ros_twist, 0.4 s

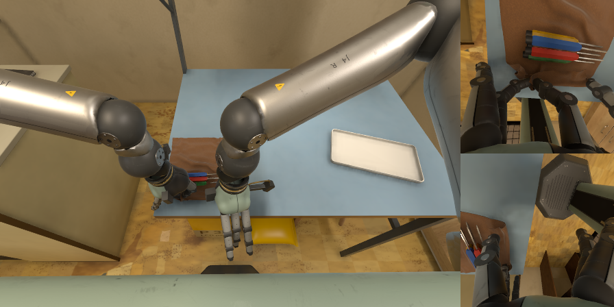R 307 4 43, -10 8 -99, -96 -26 8, 126, tips 0 -75 145, 23 102 129, 0 74 147, -23 103 129. L 368 127 31, 12 -13 -98, 11 -98 15, 0, tips 0 0 143, 23 -84 143, 0 -16 145, -23 -86 142. Base. Camera 127 0 575, 57 -1 -82, -1 -100 0

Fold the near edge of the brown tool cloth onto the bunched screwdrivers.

right_twist: {linear: {x: 0.001, y: -0.001, z: -0.001}, angular: {x: 0.00, y: 0.00, z: 0.00}}
right_gripper: {position: 0.121}
right_thumb: {thumb_x: 0.000, thumb_y: 0.016, thumb_z: 0.000}
right_index: {index_x: 0.000, index_y: 0.000, index_z: 0.000}
right_middle: {middle_x: 0.000, middle_y: -0.020, middle_z: 0.000}
right_ring: {ring_x: 0.000, ring_y: 0.000, ring_z: 0.000}
left_twist: {linear: {x: 0.000, y: 0.000, z: 0.000}, angular: {x: 0.00, y: 0.00, z: 0.00}}
left_gripper: {position: 0.000}
left_thumb: {thumb_x: 0.000, thumb_y: 0.000, thumb_z: 0.000}
left_index: {index_x: 0.000, index_y: 0.000, index_z: 0.000}
left_middle: {middle_x: 0.000, middle_y: 0.000, middle_z: 0.000}
left_ring: {ring_x: 0.000, ring_y: 0.000, ring_z: 0.000}
cmd_vel: {linear: {x: 0.000, y: 0.000}, angular: {z: 0.000}}
